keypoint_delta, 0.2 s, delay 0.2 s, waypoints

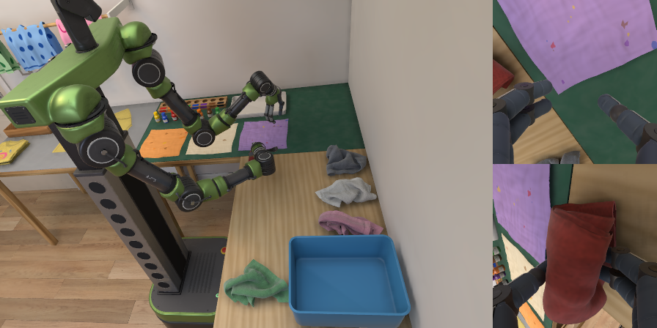R -121 1014 1176, -16 76 63, 19 65 -73, 36, tips 0 -26 145, 12 27 146, -12 26 146. L -10 912 1335, 0 100 0, 64 0 77, 49, tips 0 34 145, 12 -32 147, -12 -33 147. Base. Camera 1062, -11 66 74, 99 17 0

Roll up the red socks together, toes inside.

R499507494498484509495485522t500500501i500499500m500499500 L500499500498500497503501504t500500500i500500500m500501500 B500499500
